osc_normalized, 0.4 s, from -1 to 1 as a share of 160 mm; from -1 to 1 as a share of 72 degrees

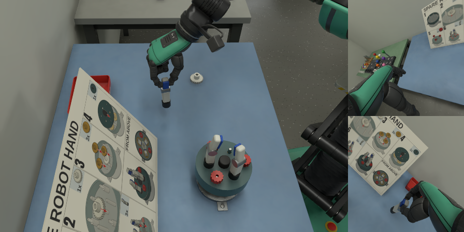R 502 -401 150, -1 1 -100, 88 -48 -2, 3, tips 15 34 124, 16 60 125, 6 45 63, -10 42 56, -22 41 51. L 542 177 242, 0 0 -100, -100 0 0, 96, tips 15 12 123, 21 -106 124, 4 -106 125, -12 -107 122, -28 -104 102. Base. Camera 849 8 686, -42 -46 -78, -75 66 2

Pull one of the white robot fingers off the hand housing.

[-0.001, -0.484, -0.218, -0.004, 0.003, 0.194, 1.00, 0.000, 0.000, 0.000, 0.000, 0.000, 0.000, 0.000, 0.000, 0.000, 0.001, 0.013, -0.009, 0.000, 0.000, 0.000, 0.000, 0.000, 0.000, 0.000, 0.000, 0.000, -1.00, 0.000, 0.000, 0.000, 0.000, 0.000, 0.000, 0.000, 0.000, 0.000, 0.000, 0.000, 0.000, 0.000, 0.000, 0.000, 0.000, 0.000, 0.000]
